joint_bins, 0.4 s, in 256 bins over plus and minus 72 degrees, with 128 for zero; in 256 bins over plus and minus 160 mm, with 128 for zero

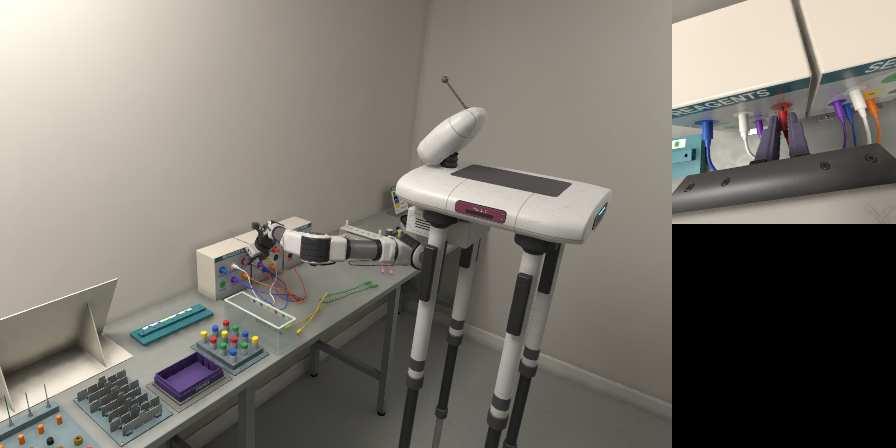R joints -64 99 102 97 110 45 136, 889 146 134, 64 -2 -77, -2 -100 0, 12. Torso joints 675. Base. Camera -394 1360 966, 54 -76 -35, -80 -60 6

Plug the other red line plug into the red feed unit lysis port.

131 127 128 124 126 128 130 0 128 128 128 128
